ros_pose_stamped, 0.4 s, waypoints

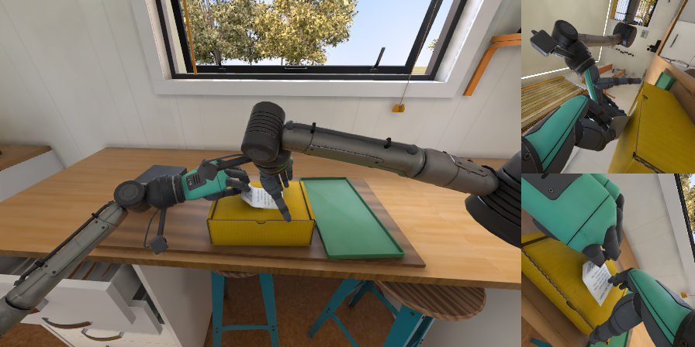R 506 -48 116, -4 -36 -93, 99 12 -8, 95, tips 15 -8 124, 20 102 125, 4 103 125, -13 103 121, -28 101 104. L 537 41 129, 57 -62 -53, 13 71 -69, 0, tips 15 -39 124, 20 -53 125, 4 -52 125, -12 -48 122, -27 -50 110. Base. Head 0 22. Camera 158 0 398, 86 0 -51, 0 -100 0
right_pose: {position: {x: 0.5065, y: -0.0476, z: 0.1162}, orientation: {x: 0.645, y: 0.742, z: -0.149, w: 0.106}}
right_gripper: {position: 0.0954}
right_thumb: {thumb_x: 0.0149, thumb_y: -0.0082, thumb_z: 0.1241}
right_index: {index_x: 0.0203, index_y: 0.1020, index_z: 0.1254}
right_middle: {middle_x: 0.0044, middle_y: 0.1026, middle_z: 0.1250}
right_ring: {ring_x: -0.0130, ring_y: 0.1029, ring_z: 0.1214}
right_little: {little_x: -0.0278, little_y: 0.1013, little_z: 0.1040}
left_pose: {position: {x: 0.5373, y: 0.0408, z: 0.1290}, orientation: {x: -0.054, y: 0.874, z: -0.375, w: 0.304}}
left_gripper: {position: 0.0000}
left_thumb: {thumb_x: 0.0150, thumb_y: -0.0390, thumb_z: 0.1238}
left_index: {index_x: 0.0205, index_y: -0.0529, index_z: 0.1252}
left_middle: {middle_x: 0.0036, middle_y: -0.0515, middle_z: 0.1251}
left_ring: {ring_x: -0.0125, ring_y: -0.0481, ring_z: 0.1218}
left_little: {little_x: -0.0273, little_y: -0.0496, little_z: 0.1096}
base: {forward: 0.0000, left: 0.0000, turn_left: 0.000}
head: {pan: -0.001, tilt: 0.392}

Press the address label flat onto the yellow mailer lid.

right_pose: {position: {x: 0.5071, y: -0.0486, z: 0.1128}, orientation: {x: 0.644, y: 0.742, z: -0.156, w: 0.101}}
right_gripper: {position: 0.0960}
right_thumb: {thumb_x: 0.0148, thumb_y: -0.0084, thumb_z: 0.1246}
right_index: {index_x: 0.0224, index_y: 0.1029, index_z: 0.1244}
right_middle: {middle_x: 0.0044, middle_y: 0.1030, middle_z: 0.1253}
right_ring: {ring_x: -0.0130, ring_y: 0.1031, ring_z: 0.1213}
right_little: {little_x: -0.0280, little_y: 0.1023, little_z: 0.1038}
left_pose: {position: {x: 0.5385, y: 0.0409, z: 0.1285}, orientation: {x: -0.054, y: 0.874, z: -0.375, w: 0.303}}
left_gripper: {position: 0.0163}
left_thumb: {thumb_x: 0.0151, thumb_y: -0.0289, thumb_z: 0.1238}
left_index: {index_x: 0.0205, index_y: -0.0623, index_z: 0.1251}
left_middle: {middle_x: 0.0036, middle_y: -0.0619, middle_z: 0.1251}
left_ring: {ring_x: -0.0125, ring_y: -0.0631, ring_z: 0.1227}
left_little: {little_x: -0.0272, little_y: -0.0626, little_z: 0.1096}
base: {forward: 0.0001, left: 0.0002, turn_left: 0.000}
head: {pan: -0.003, tilt: 0.393}
